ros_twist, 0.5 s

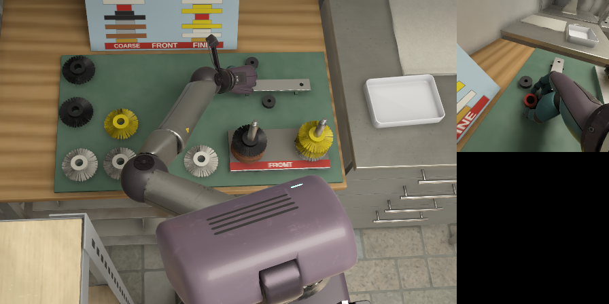R 665 -9 26, 50 -1 -87, -1 -100 0, 25, tips 15 19 124, 15 74 125, 6 44 74, -10 40 66, -22 39 59. Base. Camera -134 249 1411, 37 -13 -92, -15 -99 8

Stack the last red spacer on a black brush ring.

twist: {linear: {x: 0.001, y: 0.000, z: 0.000}, angular: {x: -0.01, y: -0.01, z: 0.00}}
gripper: {position: 0.008}
thumb: {thumb_x: 0.000, thumb_y: 0.021, thumb_z: 0.000}
index: {index_x: 0.000, index_y: -0.022, index_z: 0.000}
middle: {middle_x: 0.000, middle_y: 0.000, middle_z: 0.000}
ring: {ring_x: 0.000, ring_y: 0.000, ring_z: 0.000}
little: {little_x: 0.000, little_y: 0.000, little_z: 0.000}
cmd_vel: {linear: {x: 0.000, y: 0.000}, angular: {z: 0.000}}
